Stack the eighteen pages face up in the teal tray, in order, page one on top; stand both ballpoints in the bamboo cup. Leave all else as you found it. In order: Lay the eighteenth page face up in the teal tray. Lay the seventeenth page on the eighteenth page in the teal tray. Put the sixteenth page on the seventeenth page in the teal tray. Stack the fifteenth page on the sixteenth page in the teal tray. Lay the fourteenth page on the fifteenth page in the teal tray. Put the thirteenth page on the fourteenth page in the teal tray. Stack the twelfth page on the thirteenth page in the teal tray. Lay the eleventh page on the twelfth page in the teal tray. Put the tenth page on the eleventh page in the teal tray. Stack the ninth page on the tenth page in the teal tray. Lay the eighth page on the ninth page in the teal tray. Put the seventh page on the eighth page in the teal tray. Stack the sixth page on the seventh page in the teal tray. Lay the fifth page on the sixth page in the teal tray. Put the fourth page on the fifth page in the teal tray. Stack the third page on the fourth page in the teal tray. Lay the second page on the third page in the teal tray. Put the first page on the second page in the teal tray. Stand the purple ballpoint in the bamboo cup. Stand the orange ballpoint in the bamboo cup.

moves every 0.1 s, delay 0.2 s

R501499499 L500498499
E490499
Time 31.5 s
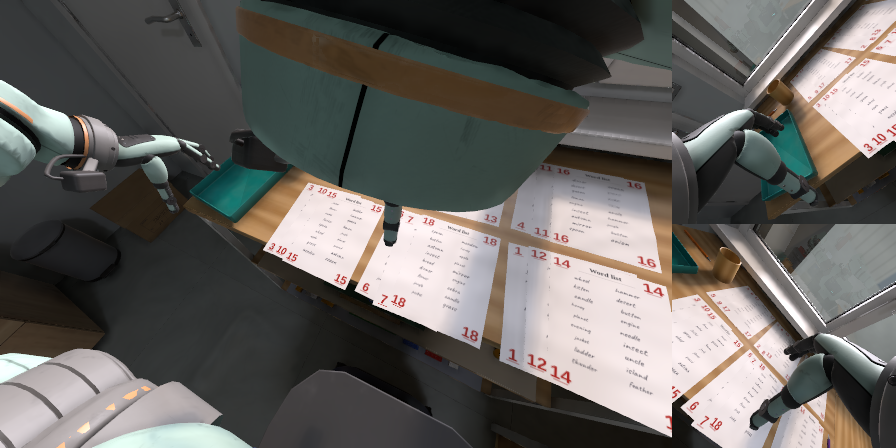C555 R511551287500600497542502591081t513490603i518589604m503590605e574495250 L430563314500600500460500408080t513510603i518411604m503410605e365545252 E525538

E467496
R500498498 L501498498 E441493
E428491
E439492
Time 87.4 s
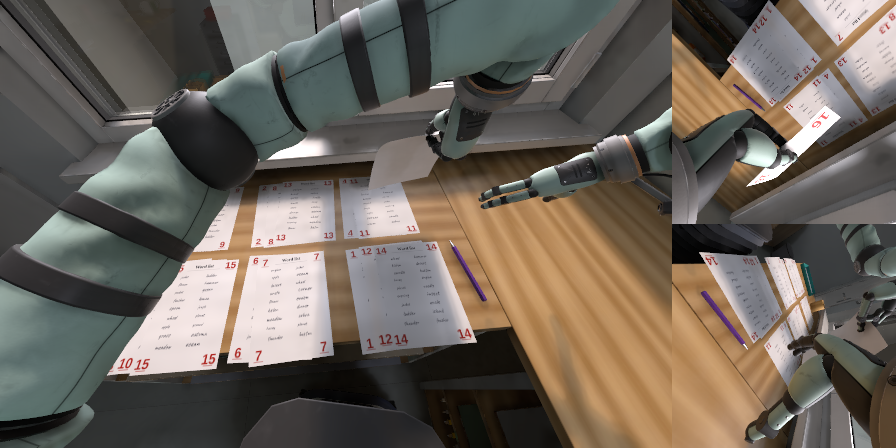C553 R581582319497593537400500494081t513480599i518598600m503599600e627560241 L535553328495550587477415547000t512465605i514454606m506463558e467533296 E506536

hold
hold
hold
hold
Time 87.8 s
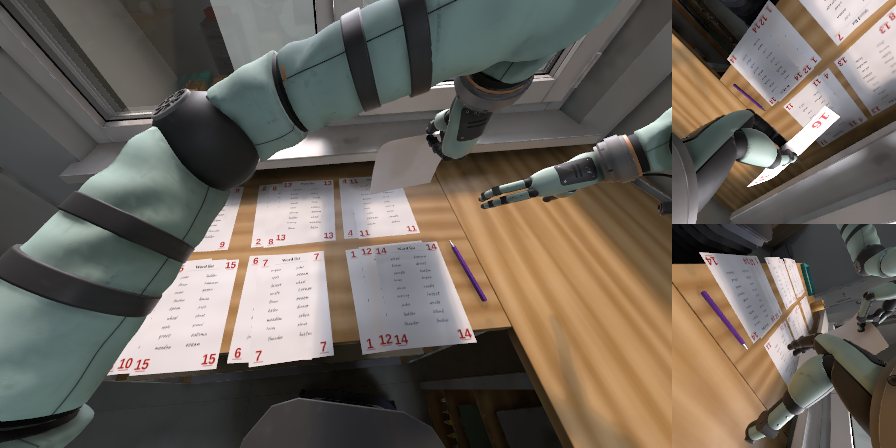C553 R581582319497593537400500494081t513480599i518598600m503599600e627560241 L536553328495550587477415547000t512465605i514454606m506463558e467533296 E506536

hold
hold
hold
B497504501
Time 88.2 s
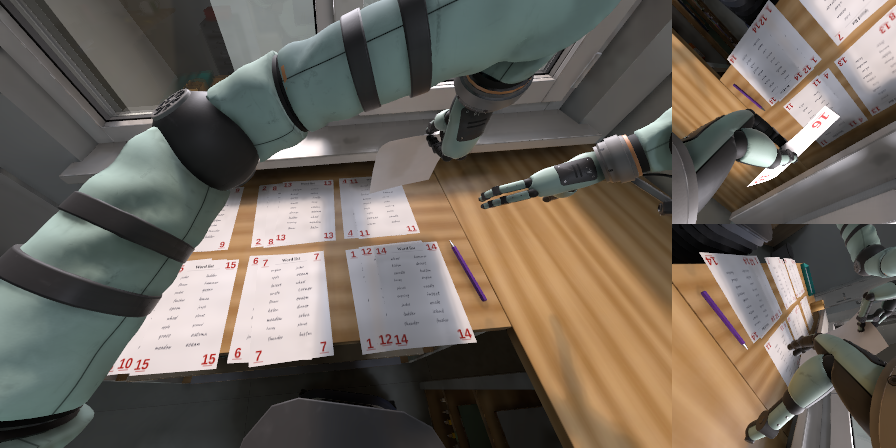C553 R581582319497593537400500494081t513480599i518598600m503599600e627560241 L536553328495550587476415547000t512465605i514454606m506463558e467533296 E506536

B491512504
B485521507
B479529510
L495497497500500499500 B473535513
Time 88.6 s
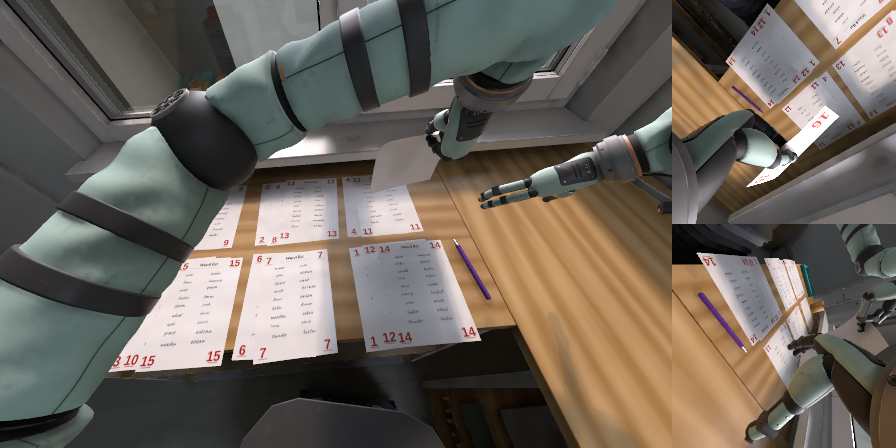C553 R580583319497593537400499494081t513480599i518598600m503599600e627560240 L535553328494550586477415547000t512465605i514454606m506463558e467533296 E506536

B469541515
B466546516
B463550517
B461552518
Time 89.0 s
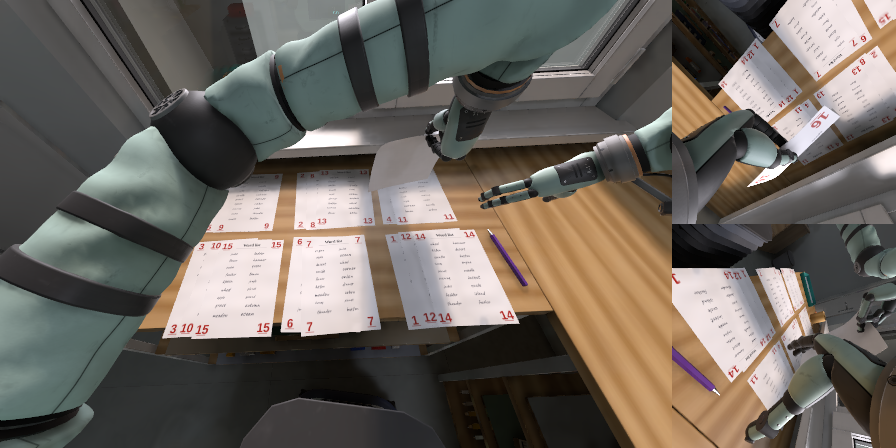C553 R581582319497593537400500494081t513480599i518598600m503599600e630560241 L535553328495550587476415547000t512465605i514454606m506463558e470533298 E506536

B460553518
B461552518
B463550518
B465547517
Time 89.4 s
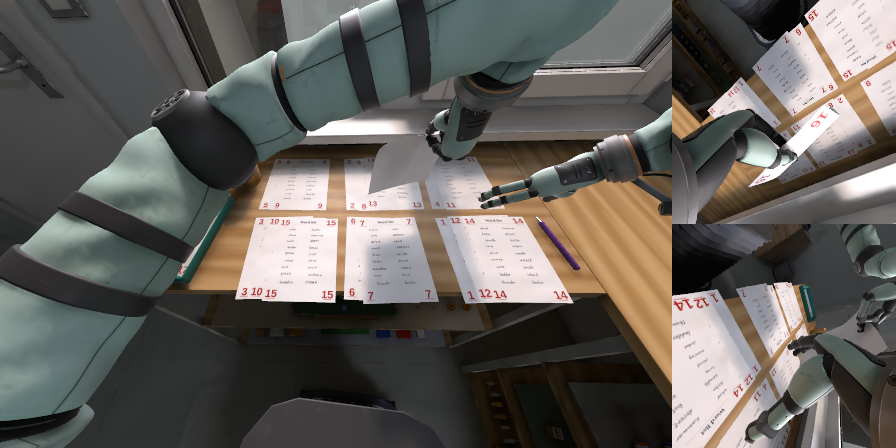C553 R581582319498593537400500494081t513480599i518598600m503599600e631560241 L536553328495550587476415547000t512465605i514454606m506463558e471533298 E506536

L500499500 B468542515
B473536512
B478529510
B484522508
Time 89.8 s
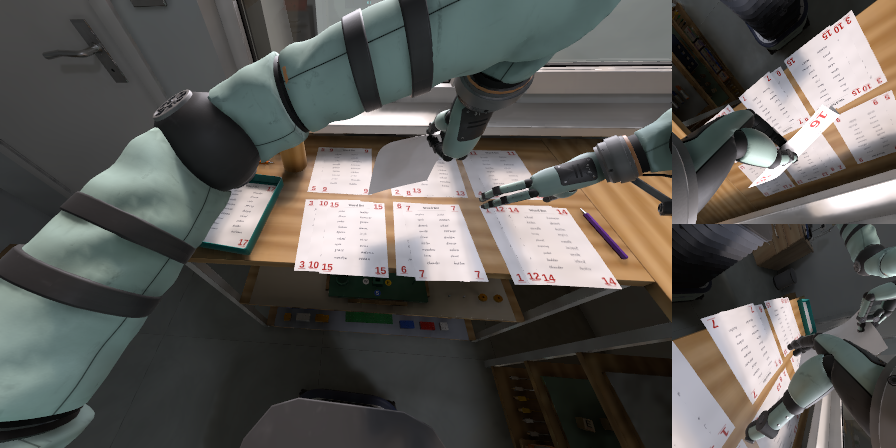C553 R582582319498593537400500494081t513480599i518598600m503599600e630561241 L536552328495550587476415547000t512465605i514454606m506463558e471533298 E506536

B490514505
hold
hold
hold
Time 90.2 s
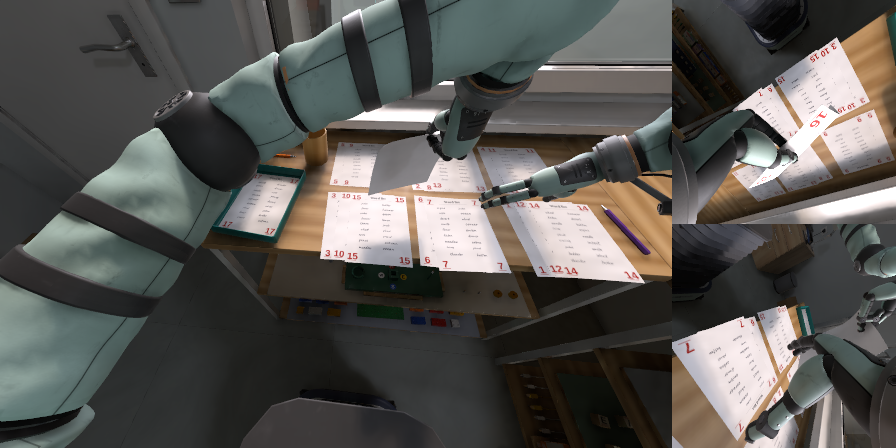C553 R582582319498593537400500494081t513480599i518598600m503599600e629561241 L536553329495550587476415547000t512465605i514454606m506463558e469534297 E506536

hold
hold
hold
hold
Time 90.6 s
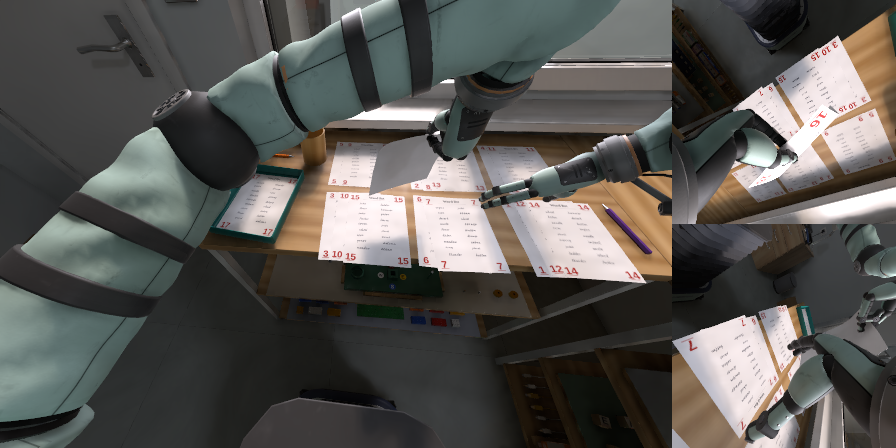C553 R581583319497593537400499494081t513480599i518598600m503599600e627560240 L536553328495550586476415548000t512465605i514454606m506463558e467533296 E506536

hold
hold
hold
L476497505500504502500
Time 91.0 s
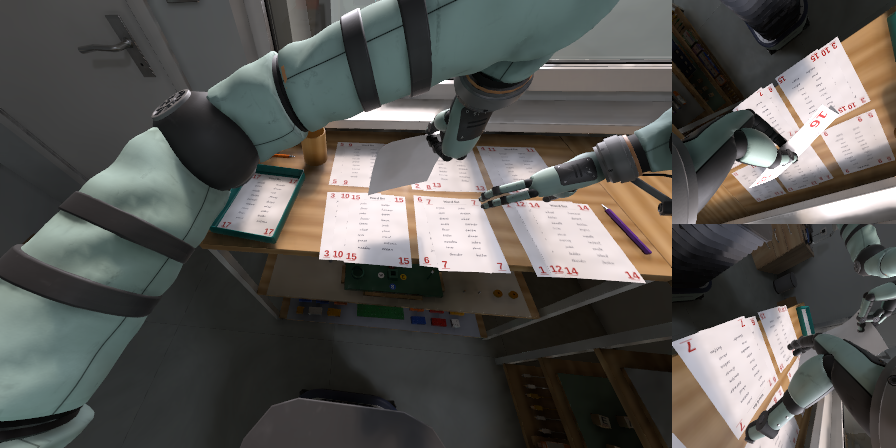C553 R581582319497593537400500494081t513480599i518598600m503599600e627560241 L536553328495550586476415547000t512465605i514454606m506463558e467533296 E506536

L455496512501508503500
L447497515501510503500
L446497516500510504500
L448496516500510505500
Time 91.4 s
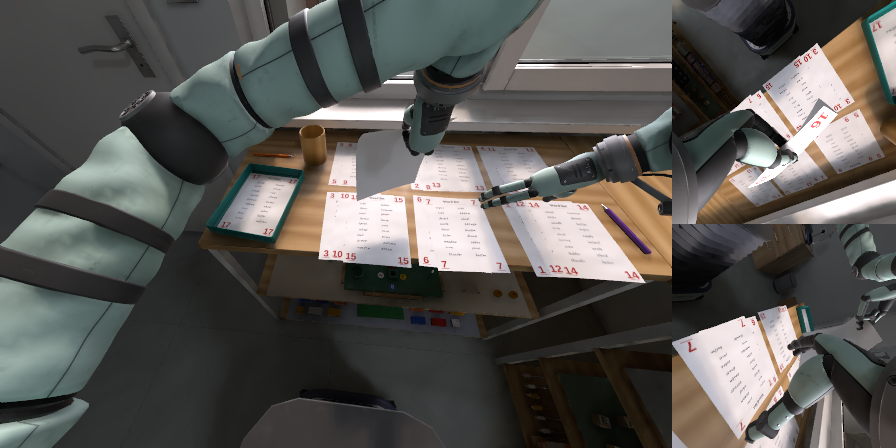C553 R581582319497593537400500494081t513480599i518598600m503599600e627560241 L524552332500549587482414548000t512465605i514454606m506463558e458534299 E506536

L449496515500510505500e458514502
L448496515500510505500e459516499
L447497515501509504500i501508498
L447496515501509504500
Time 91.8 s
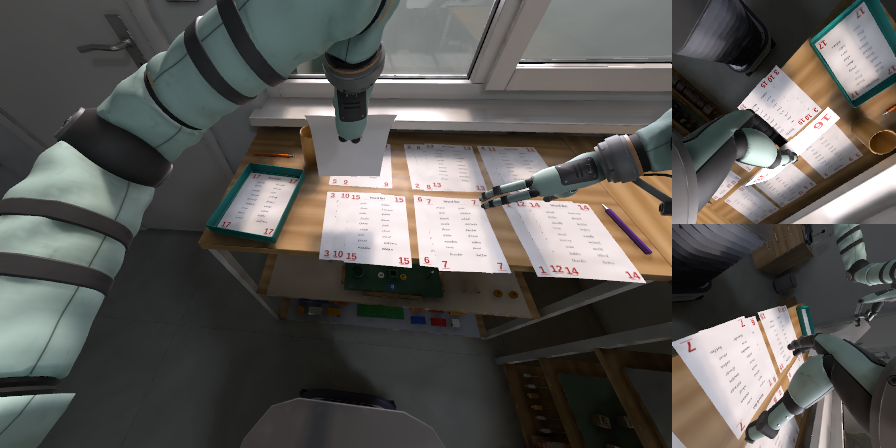C553 R581582319497593537400500494081t513480599i518598600m503599600e627560240 L502551339511549586496413550000t512465605i514454606m506463558e437538301 E506536

L448496515500510505500
L448496516500510505500
L449497516501509504500e473516491
L452497514501508504500e477516491
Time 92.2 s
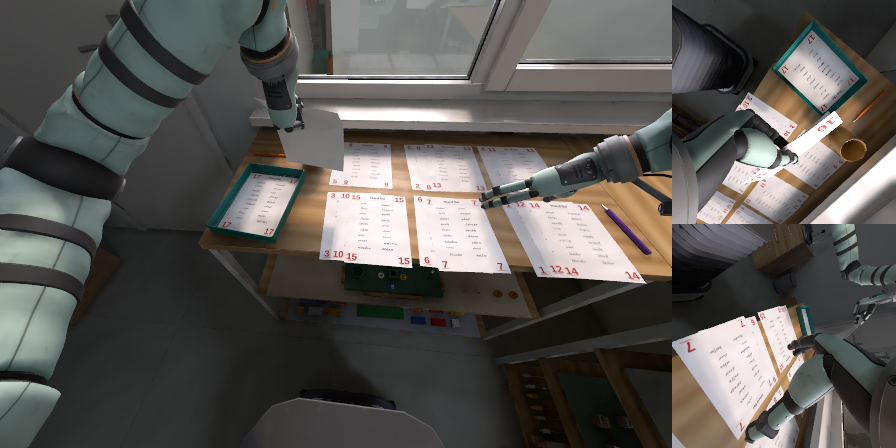C553 R581582319497593537400500494081t513480599i518598600m503599600e628560240 L480550346521549584509413549000t512467605i514455606m506463558e420543299 E506536

L455497513501507503500e478508490
L461496511501504502500e480502490
L468497508500502501500
L475502505500500500500
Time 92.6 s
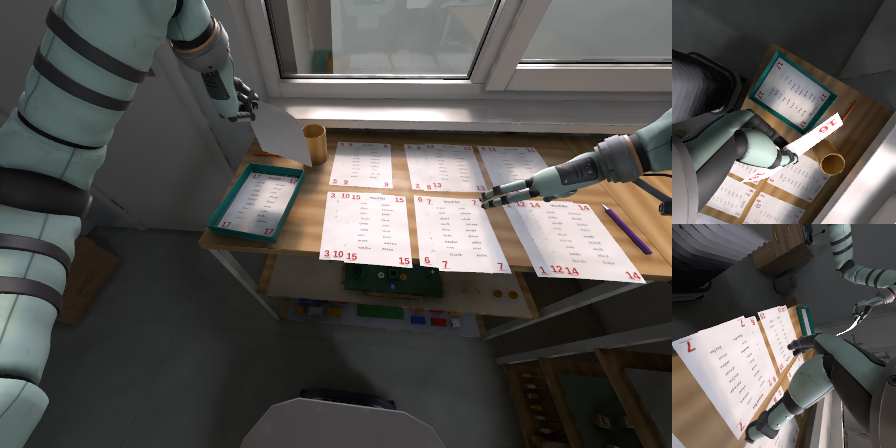C553 R581582319497593537400500494081t513480599i518598600m503599600e628560240 L459549353529550582519413546000t512467605i514455606m506463558e407548294 E506536

L481508503500498498500
L488517499499497496500
L492524494498496494500
L494529489497495493500
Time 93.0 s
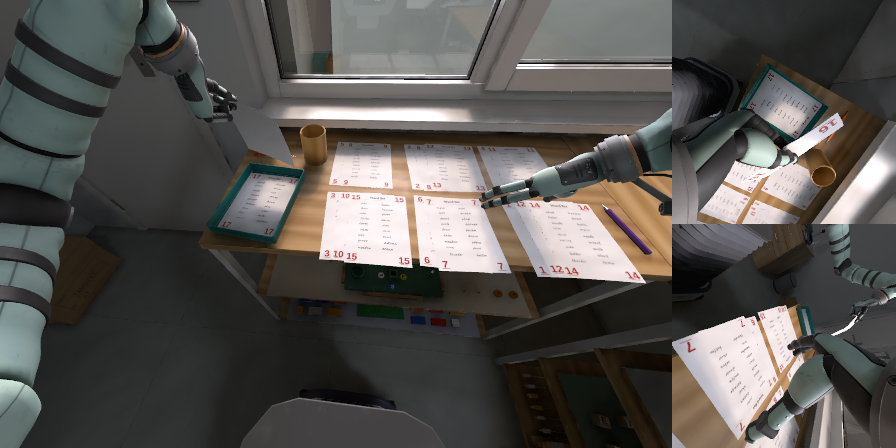C553 R581582319497593537400500494081t513480599i518598600m503599600e628560240 L449552355530550582517413547000t512467605i514455606m506463557e401550290 E506536

L494531484497495492500
L493533478497496492500
L493535474497496494500e485532479
L493538474497497496500e488533478
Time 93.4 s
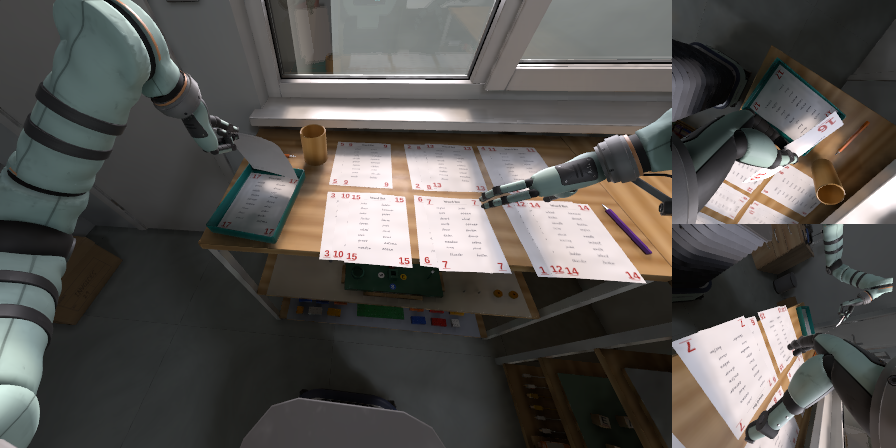C553 R581582319497593537400500494081t513480599i518598600m503599600e628560240 L447565350530550582504414551000t512467605i514455606m506463557e395561285 E506536

L493539476497499498500e490531477
L494539479e494530478
L495539482498500500500e497530479
L496535486e500527482
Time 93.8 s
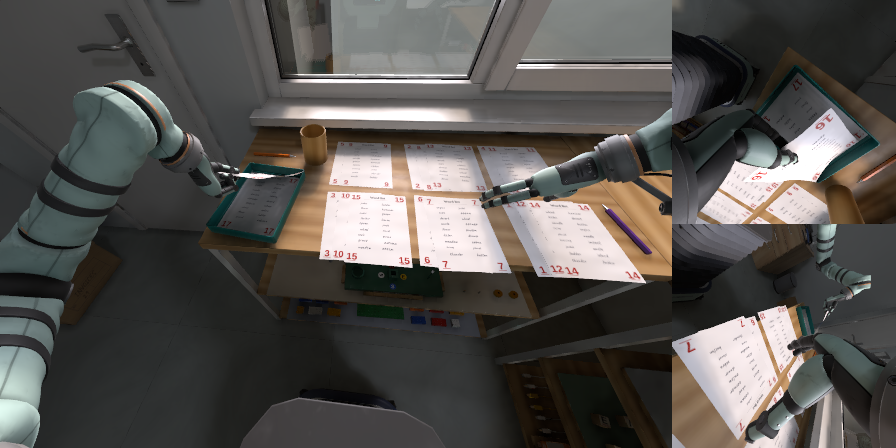C553 R581582319497593537400500494081t513480599i518598600m503599600e628560241 L444583339530551581498416554000t512467605i514455606m506463557e388574274 E506536

L496530489499500501500e502523484
L498520492499500501500e503515490
L499510495
hold
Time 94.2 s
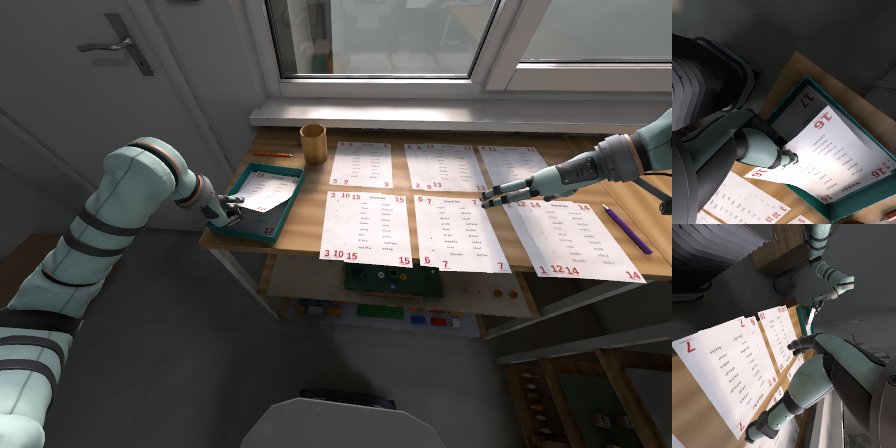C553 R581582319497593537400500494081t513480599i518598600m503599600e628560241 L442598334529552580498417555000t512467605i514455606m506463557e387586265 E506536

hold
hold
L501499504
L502498507499500500500
